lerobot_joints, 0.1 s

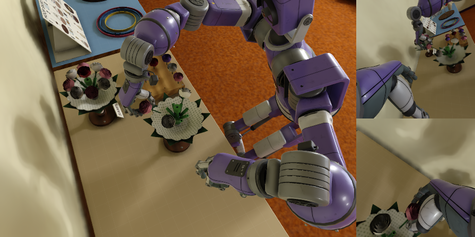R joints 137 -6 -94 49 -81 88 -139, 560 107 297, -42 -10 -90, 87 22 -44, 39, tips 15 19 124, 24 71 125, 6 74 125, -11 43 56. L joints 101 81 -19 90 106 -109 -22, 395 436 423, 0 0 -100, -77 64 0, 80, tips 15 1 125, 24 -94 125, 6 -94 125, -10 -40 66. Torso joints 375. Base. Camera 531 626 984, -9 -55 -83, -99 15 0
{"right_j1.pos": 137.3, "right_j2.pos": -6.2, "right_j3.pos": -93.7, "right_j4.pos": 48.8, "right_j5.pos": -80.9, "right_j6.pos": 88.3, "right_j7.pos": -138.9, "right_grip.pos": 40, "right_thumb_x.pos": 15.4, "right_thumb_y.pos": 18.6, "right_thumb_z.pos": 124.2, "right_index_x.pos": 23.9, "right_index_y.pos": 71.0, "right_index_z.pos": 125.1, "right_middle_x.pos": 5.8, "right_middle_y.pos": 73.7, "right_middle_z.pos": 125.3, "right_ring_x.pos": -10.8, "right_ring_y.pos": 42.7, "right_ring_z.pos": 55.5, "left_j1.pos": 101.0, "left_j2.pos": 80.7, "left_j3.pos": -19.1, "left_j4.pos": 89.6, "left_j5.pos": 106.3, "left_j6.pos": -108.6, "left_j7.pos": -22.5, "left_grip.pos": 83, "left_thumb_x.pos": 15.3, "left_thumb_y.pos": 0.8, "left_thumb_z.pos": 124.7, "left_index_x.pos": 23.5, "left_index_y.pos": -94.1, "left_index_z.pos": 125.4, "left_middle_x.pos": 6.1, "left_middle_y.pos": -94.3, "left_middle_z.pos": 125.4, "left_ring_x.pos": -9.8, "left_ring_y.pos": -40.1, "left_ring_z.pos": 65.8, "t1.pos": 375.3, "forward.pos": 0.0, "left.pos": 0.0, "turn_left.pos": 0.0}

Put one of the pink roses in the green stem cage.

{"right_j1.pos": 137.2, "right_j2.pos": -5.9, "right_j3.pos": -93.8, "right_j4.pos": 49.4, "right_j5.pos": -80.9, "right_j6.pos": 88.2, "right_j7.pos": -138.5, "right_grip.pos": 25, "right_thumb_x.pos": 16.3, "right_thumb_y.pos": 39.6, "right_thumb_z.pos": 119.4, "right_index_x.pos": 22.7, "right_index_y.pos": 61.0, "right_index_z.pos": 122.8, "right_middle_x.pos": 5.5, "right_middle_y.pos": 62.9, "right_middle_z.pos": 121.8, "right_ring_x.pos": -10.8, "right_ring_y.pos": 42.8, "right_ring_z.pos": 55.4, "left_j1.pos": 101.0, "left_j2.pos": 80.7, "left_j3.pos": -19.1, "left_j4.pos": 89.7, "left_j5.pos": 106.3, "left_j6.pos": -108.6, "left_j7.pos": -22.4, "left_grip.pos": 83, "left_thumb_x.pos": 15.3, "left_thumb_y.pos": 0.4, "left_thumb_z.pos": 124.6, "left_index_x.pos": 23.3, "left_index_y.pos": -93.5, "left_index_z.pos": 125.6, "left_middle_x.pos": 6.1, "left_middle_y.pos": -94.5, "left_middle_z.pos": 125.4, "left_ring_x.pos": -9.8, "left_ring_y.pos": -40.1, "left_ring_z.pos": 65.9, "t1.pos": 375.3, "forward.pos": -0.1, "left.pos": -0.1, "turn_left.pos": 0.0}
